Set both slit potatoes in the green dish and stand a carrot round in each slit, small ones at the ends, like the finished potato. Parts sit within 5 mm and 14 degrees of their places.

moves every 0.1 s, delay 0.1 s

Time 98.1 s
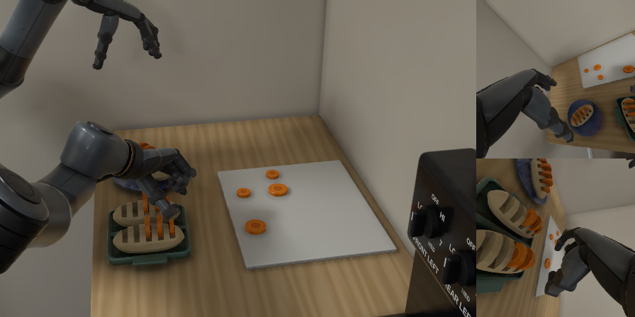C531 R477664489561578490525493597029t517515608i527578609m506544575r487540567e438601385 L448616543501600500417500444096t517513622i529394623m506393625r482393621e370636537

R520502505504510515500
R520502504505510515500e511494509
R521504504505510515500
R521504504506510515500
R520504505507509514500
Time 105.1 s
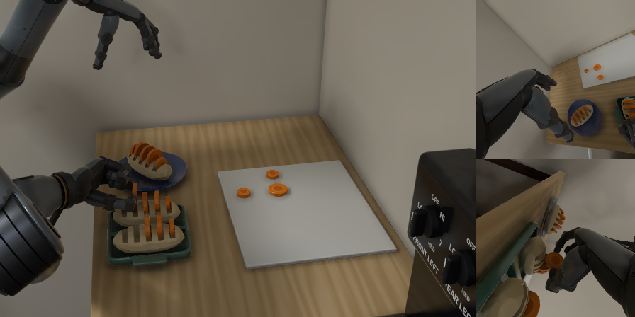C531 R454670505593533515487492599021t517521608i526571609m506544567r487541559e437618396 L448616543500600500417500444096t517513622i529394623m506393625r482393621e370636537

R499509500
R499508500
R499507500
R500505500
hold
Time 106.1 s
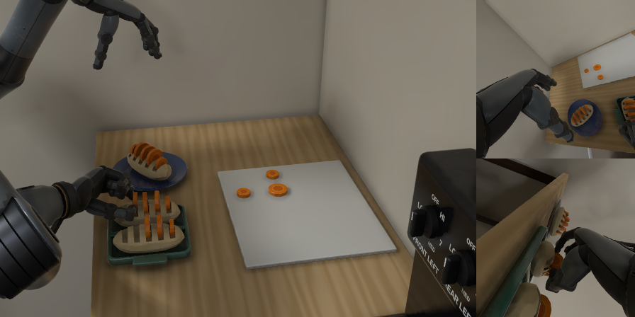C531 R454674504593533515487492599021t517521607i526572609m506544567r487541559e436620397 L448616543501600500417500444096t517513622i529394623m506393625r482393621e370636537

Rt500498500i500502500
Rt500497500i500502500
Rt500497500i500503500
Ri500503500m500500502r500500502
Rm500500504r500499504
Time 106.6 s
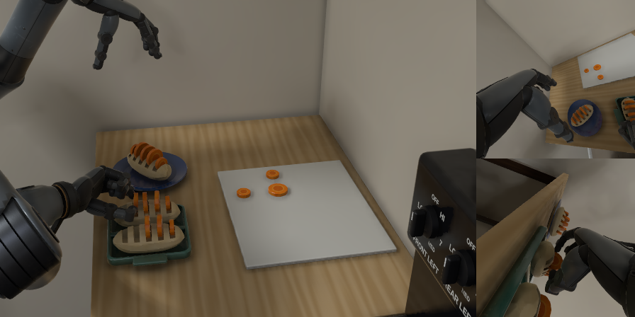C531 R454674504593533515487492599026t517517608i527575610m506544567r487541560e436620397 L448616543501600500417500444096t517513622i529394623m506393625r482393621e370636537

Ri500501499m500500505r500499505
Rm500500505r500499504
R499496500r500500503
R498488500500500501500e504493498
R499480500500501505500e506489496
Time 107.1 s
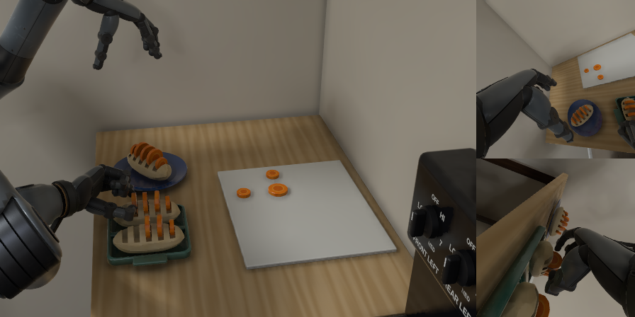C531 R454673504593533515487492599027t517517608i527576609m506543574r487540566e436619397 L448616543500600500417500444096t517513622i529394623m506393625r482393621e370636537

R501473502499503509500
R506476504499505513500t500498500i500502500
R516485507499508515500
R525494510499510515500
R527498511500510515500
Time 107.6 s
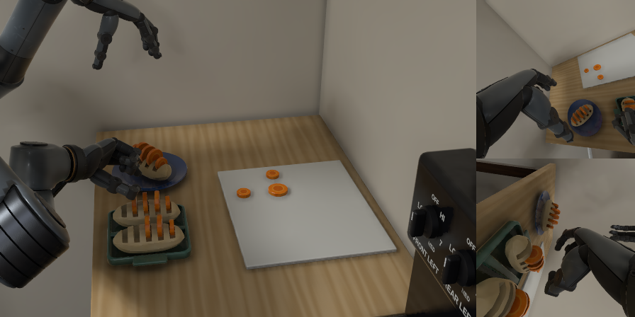C531 R458663506585553506498492600029t517515608i527578609m506544574r487540566e440614396 L447616543501600500417500444096t517513622i529394623m506393625r482393621e370636537

R528501510501510515500
R528502510501510515500e512497514
R528502510501510515500
R527502510502510516500
R528503510503510516500
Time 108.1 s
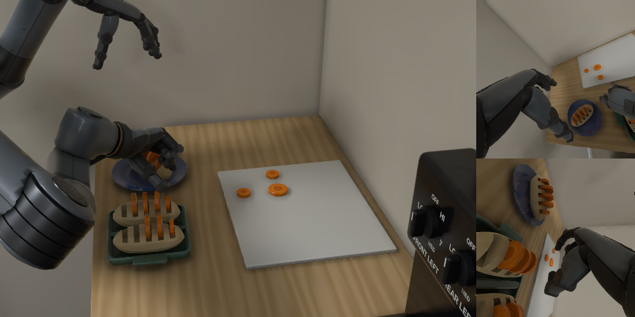C531 R471664511569572493517493598030t517515608i527578609m506544574r487540566e445614403 L448616543501600500417500444096t517513622i529394623m506393625r482393621e370636537

R528503510504510515500
R528503510504510515500
R528503510504510515500
R528504510505510514500
R528504510506510514500
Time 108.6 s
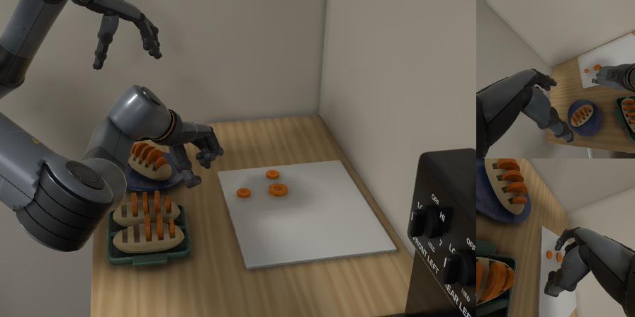C531 R487667517540591488540495592030t517515608i527578609m506544574r487540566e449613411 L448616543501600500417500444096t517513622i529394623m506393625r482393621e370636537

R528505509506510514500e508496515
R529505510507510514500
R529507510507509514500
R530508510508509514500
R530509510508510513500
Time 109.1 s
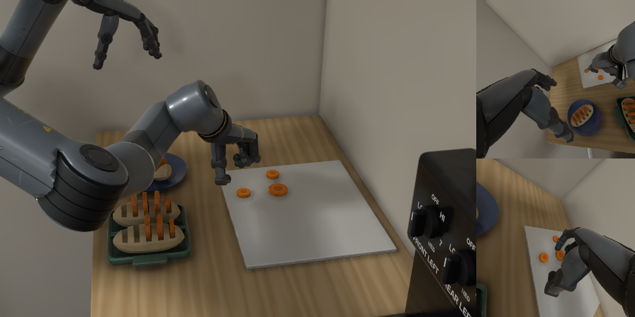C531 R502671523512599494557498582030t517515608i527578609m506544574r487540566e453612419 L448616543501600500417500444096t517513622i529394623m506393625r482393621e370636537

R530510510509510512500
R531513511509509512500
R532516511509509512500
R528516510509508510500
R521515507507506506500
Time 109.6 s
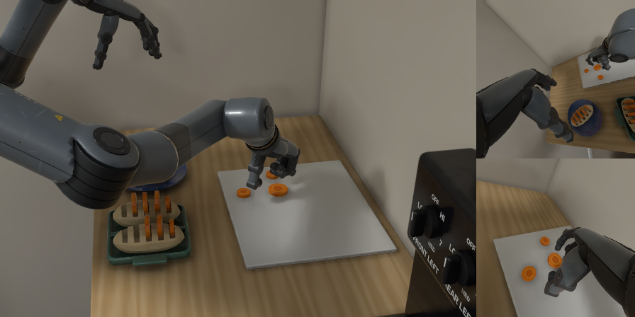C531 R516677529489599509569501572030t517515608i527578609m506544574r487540566e455613433 L448616543501600500417501444096t517513622i529394623m506393625r482393621e370636537

R513511504504503503500
hold
hold
hold
hold
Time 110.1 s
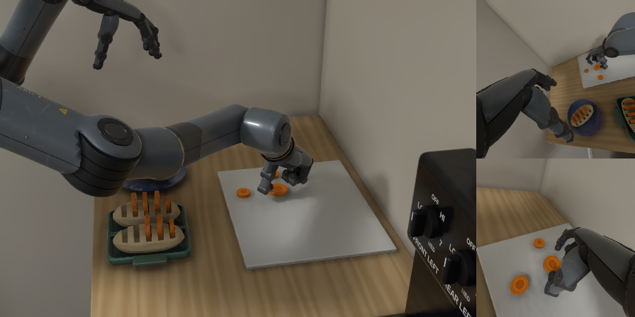C531 R522681531483597517573501568030t517515608i527578609m506544574r487540566e454614441 L448616543501600500417500444096t517513622i529394623m506393625r482393621e370636537

R500506499499500500500
R500511499499500501500
R500511500
R499509501t501503500i500497500
R499506500t500508500i499491500
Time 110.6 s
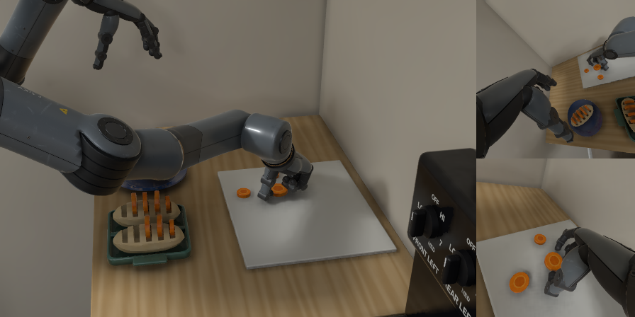C531 R522685531483597516573502568030t517515608i527578609m506544574r487540566e454614443 L448616543500600500417500444096t517513622i529394623m506393625r482393621e370636537

R500503499t500512500i499488500
R500503499t500510500i499488500
Rt500499499i500500499
Rt501500499i500499498m500500497r500500498
Rt501500499r500500497
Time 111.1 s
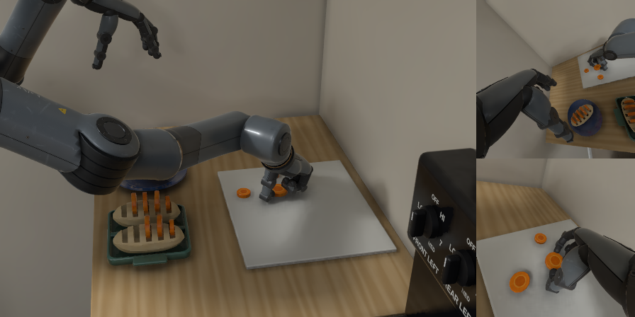C531 R522686531483597516573502568021t517520608i526571610m506544574r487540566e454615444 L447616543501600500417501444096t517513622i529394623m506393625r482393621e370636537

Rt501502500i500497500m500500497r500500497
Rt500502500i500497500m500500497r500500497
R499501500
R499494500499500500500m500500497r500501498
R499484500498499499500
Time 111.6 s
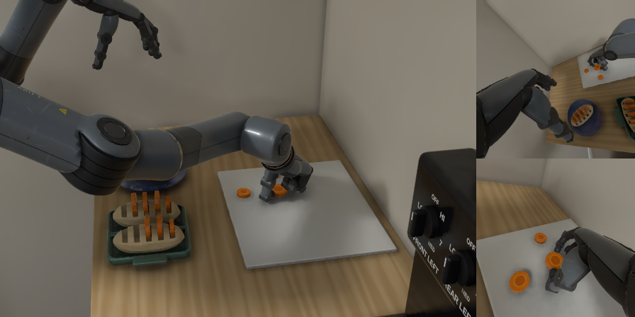C531 R522686531483597516573502568021t518520607i526572609m506544570r487540562e454615444 L447616543501600500417500444096t517513622i529394623m506393625r482393621e370636537

R498467499497498497500
R496455497496496495500e509484477
R489454493494494492500e509483472
R482461489492492489500e505486470
R476473485491491488500e501490469
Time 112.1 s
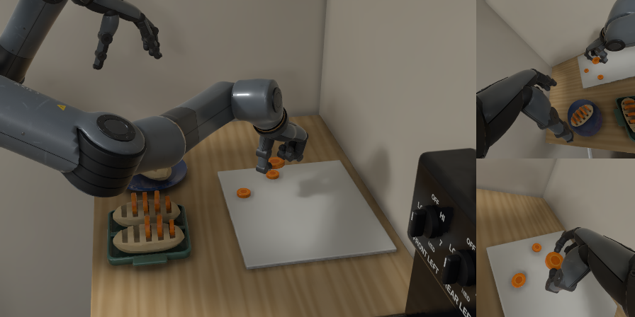C531 R519666529492599507568500573021t517520608i526572609m506544568r487541561e457609434 L448616543500600500417500444096t517513622i529394623m506393625r482393621e370636537

R473482483491491487500e499492470
R471490481491491487500
R470492481491490487500
R469494480492490486500
R469496480493490486500
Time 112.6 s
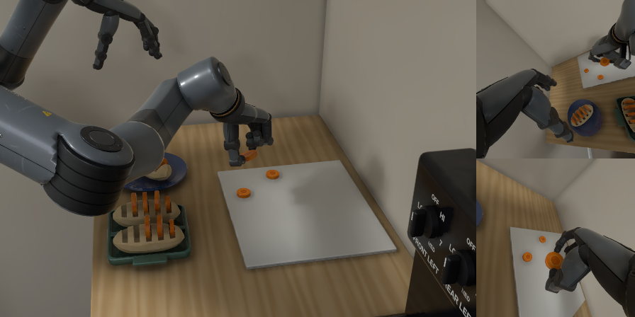C531 R507658519516598493556497583021t517520608i526572609m506544568r487541561e456605417 L448616543500600500417500444096t517513622i529394623m506393625r482393621e370636537

R469497480493490486500
R469498480493491486500
R469500480494491485500
R469501480495490485500
R469501480495490485500e488495477
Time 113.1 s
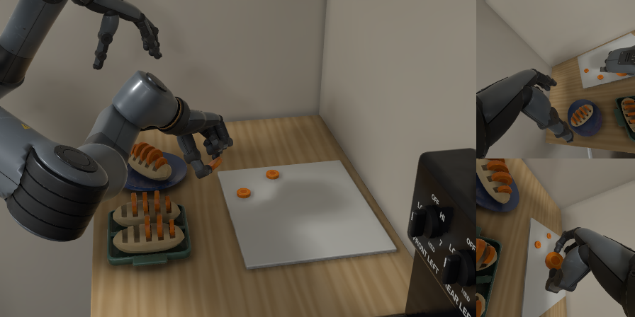C531 R489657507547587487537494593021t517520608i526572609m506544568r487541561e451604403 L448616543500600500417500444096t517513622i529394623m506393625r482393621e370636537

R470501480496491485500e487495478
R470502480497491485500e485497478
R470503480497490484500e485496479
R471504481497490484500e484497480
R472505482498490484500e484498482
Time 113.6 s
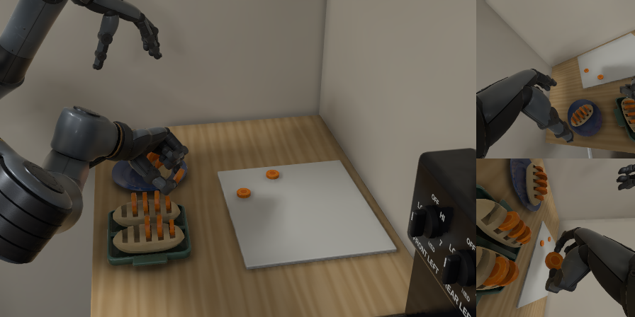C531 R474657496573568493517492598021t517520608i526572609m506544568r487541561e443602390 L448616543500600500417500444096t517513622i529394623m506393625r482393621e370636537

R473507482499490484500e484498483
R474510482499490484500e486498487
R476513484500490484500
R479515486500490485500
R484517489500492487500
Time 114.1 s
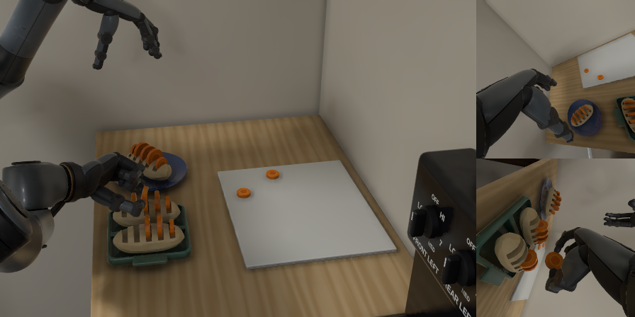C531 R460661487590544507496491600021t517520608i526572609m506544568r487541561e435601382 L448616543500600500417500444096t517513622i529394623m506393625r482393621e370636537

R490516493501494491500
R496512497501497495500
R499508500
hold
hold
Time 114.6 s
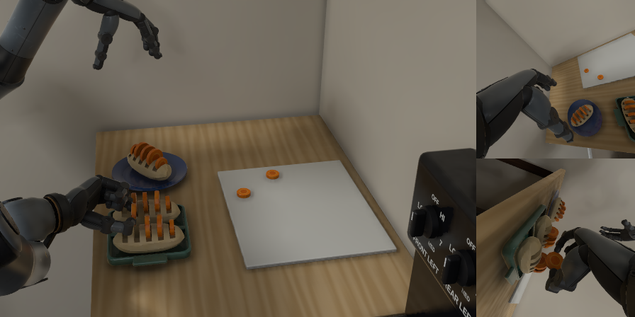C531 R457667485593533514488491599021t517520608i526572609m506544568r487541561e432604381 L448616543500600500417500444096t517513622i529394623m506393625r482393621e370636537

hold
R501502500500499500500
R503505500
R502507500499499501500
R501507501
R500507500500500500500
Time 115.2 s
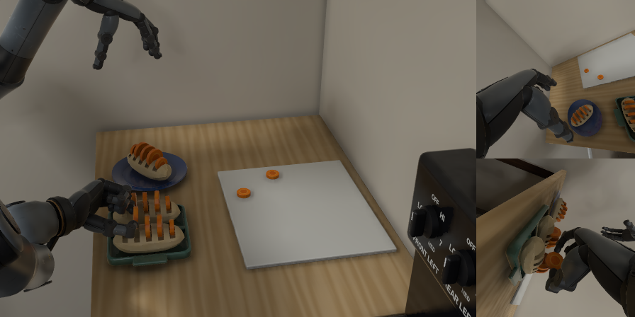C531 R458669485593533515487491599021t517520608i526572609m506544568r487541561e432604381 L448616543501600500417500444096t517513622i529394623m506393625r482393621e370636537

R499508500
R499509500
R499507500
R500504500
hold
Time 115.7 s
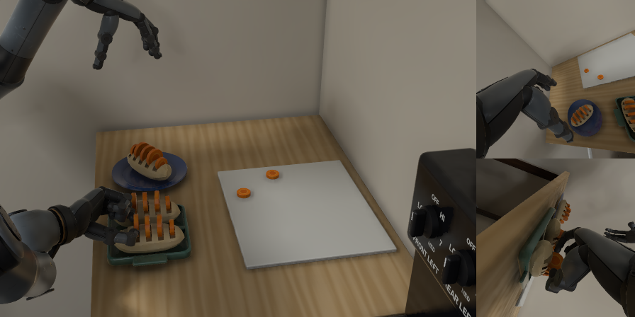C531 R457673485593533515487492599021t517520608i526572609m506544568r487541561e432607382 L448616543500600500417500444096t517513622i529394623m506393625r482393621e370636537

R500500500
hold
Rr500500499
Rt500501500i500499500
Rt500499500i500501500r500500501
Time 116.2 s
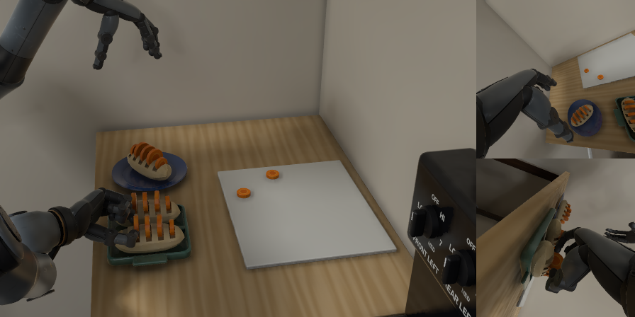C531 R457674485593533515487492599021t517520608i526572609m506544568r487541561e432607383 L448616543501600500417500444096t517513622i529394623m506393625r482393621e370636537

Rt500498500i500501500r500500501
Rt500498500i500502500
Rt500497500i500503500
Rt500498500m500500502r500500501
Rm500500504r500499503
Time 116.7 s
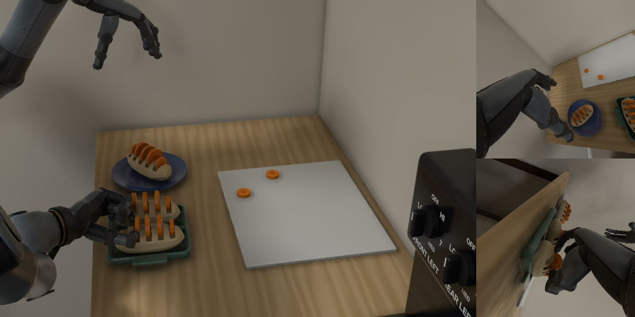C531 R457674485593533515487492599024t517518608i526574609m506544568r487541561e432607383 L448616543501600500417500444096t517513622i529394623m506393625r482393621e370636537

Rm500500505r500499504
R500501500m500500504r500499504
R500499500m500500503
R499492500
R498484500500500502500r500500501
